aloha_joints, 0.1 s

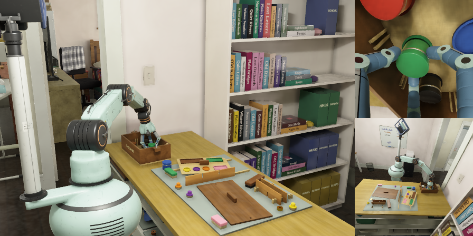R joints 37 68 45 -8 54 -74, 541 -470 850, 1 -22 -97, 74 66 -15, 42, tips 0 -29 146, 25 14 146, -26 14 146. Torso joints 304. Base. Camera -1311 254 1586, 87 -42 -28, -43 -90 -1
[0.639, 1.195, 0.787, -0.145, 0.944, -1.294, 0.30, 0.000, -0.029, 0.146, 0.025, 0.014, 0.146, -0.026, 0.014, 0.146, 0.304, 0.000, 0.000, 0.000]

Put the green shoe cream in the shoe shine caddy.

[0.639, 1.204, 0.783, -0.145, 0.938, -1.292, 0.19, 0.000, -0.017, 0.142, 0.010, 0.004, 0.139, -0.011, 0.005, 0.140, 0.304, 0.000, 0.000, 0.000]
